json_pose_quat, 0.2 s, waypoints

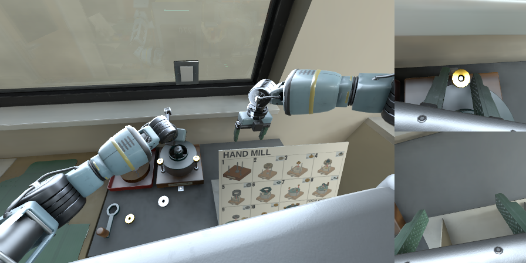R 490 -318 963, -1 -1 -100, -11 -99 1, 98. L 595 -29 919, 55 -24 -80, -38 -92 1, 32. Base. Head -12 45. Camera 104 -16 1436, 69 -15 -71, -21 -98 0
{"right": {"position": [0.490, -0.318, 0.963], "rotation": [0.007, 0.998, -0.057, -0.005], "gripper": 0.098}, "left": {"position": [0.595, -0.029, 0.919], "rotation": [0.065, 0.930, -0.183, 0.311], "gripper": 0.032}, "base": [0.000, 0.000, 0.000], "head": [-0.210, 0.785]}

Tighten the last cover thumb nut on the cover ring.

{"right": {"position": [0.490, -0.319, 0.963], "rotation": [0.007, 0.998, -0.057, -0.004]}, "left": {"position": [0.595, -0.032, 0.920], "rotation": [-0.001, 0.948, 0.014, 0.318]}, "head": [-0.208, 0.785]}
